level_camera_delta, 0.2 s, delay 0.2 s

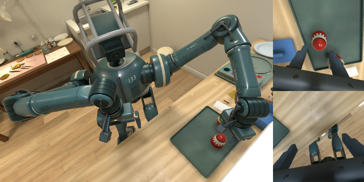R -124 437 208, 0 100 0, -99 0 -12, 110. L 295 587 215, -1 100 0, -15 0 99, 53. Base. Camera 1485, -12 74 66, 99 17 0

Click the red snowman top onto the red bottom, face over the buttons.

R500500500 L500508500500500500495 B500500500
